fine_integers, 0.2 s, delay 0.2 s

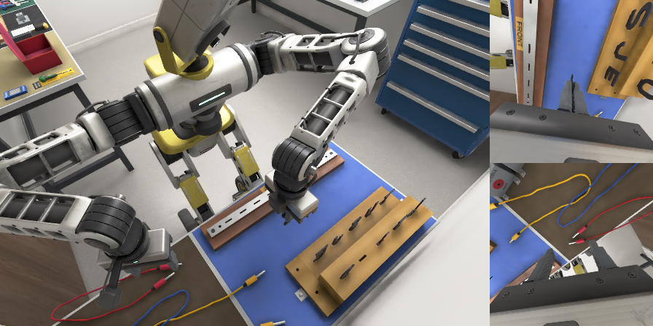R 364 -300 878, 0 0 -100, -44 -90 0, 66. L 420 0 848, 0 0 -100, 100 3 0, 2. Base. Camera 631 -213 1439, -53 29 -79, 56 82 -7
36355,-30032,87807,30563,-7080,-2,6645,42026,-50,84781,21929,22491,43,185,0,0,0

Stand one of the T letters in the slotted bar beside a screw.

36348,-30034,87780,30555,-7089,-35,6645,35916,-8298,83531,22106,22359,-26,0,-9,6,1
